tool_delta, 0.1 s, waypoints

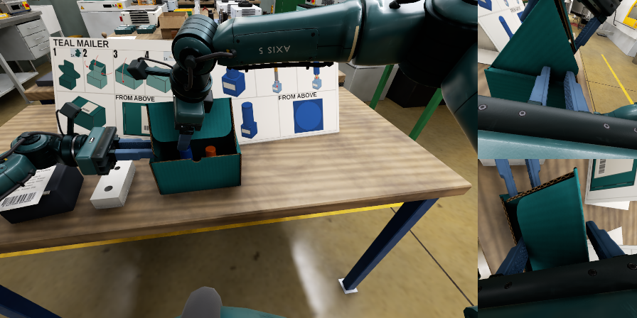R -128 257 411, -34 87 35, -17 -42 89, 82. L -199 291 378, 97 13 19, 19 1 -98, 22. Base. Camera 408, 0 65 76, 100 0 0

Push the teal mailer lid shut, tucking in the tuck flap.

R504500490502501502512 L492498500501498500499 B501500500
